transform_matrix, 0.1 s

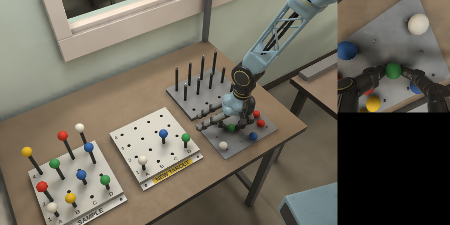R 567 177 831, 1 6 -100, 30 95 6, 26, tips 0 -26 176, 30 123 158, 0 23 178, -30 122 159. Base. Camera -72 576 1762, 63 -15 -76, -25 -97 -2
matrix: -0.954 0.299 0.010 0.567 0.299 0.953 0.055 0.177 0.007 0.056 -0.998 0.831; gripper: 0.026; thumb: 0.000 -0.026 0.176; index: 0.030 0.123 0.158; middle: 0.000 0.023 0.178; ring: -0.030 0.122 0.159
base: 0.000 0.000 0.000

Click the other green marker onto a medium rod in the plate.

matrix: -0.954 0.298 0.011 0.567 0.299 0.953 0.058 0.177 0.007 0.059 -0.998 0.833; gripper: 0.010; thumb: 0.000 -0.010 0.170; index: 0.030 0.115 0.164; middle: 0.000 -0.002 0.168; ring: -0.030 0.114 0.165
